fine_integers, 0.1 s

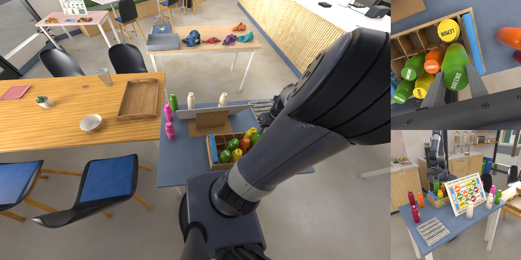R 304 -215 1074, 1 0 -100, -3 -100 0, 35. Base. Head -6 57. Camera 9 146 1602, 54 -6 -84, -11 -99 0
30402,-21532,107367,31381,-415,115,3523,0,0,0,-1076,9988

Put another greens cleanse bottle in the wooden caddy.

30331,-21524,104642,31394,-418,90,0,-1,-8,0,-1088,9977
